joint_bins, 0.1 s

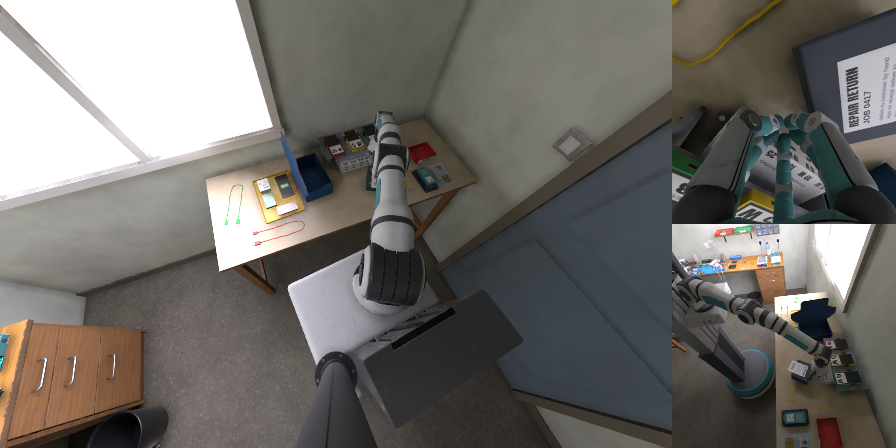R joints 34 91 25 0 63 -109, 670 -408 918, 0 0 -100, 26 97 0, 12, tips 0 -14 146, 13 -4 147, 8 12 147, -8 11 147, -13 -5 147. Torso joints 897. Base. Camera 1 156 1824, 41 -20 -89, -44 -90 0

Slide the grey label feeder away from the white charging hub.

128 116 151 128 117 124 20 128 128 128 128 128 128 128 128 128 128 128 128 128 128 128 128 128 128 128
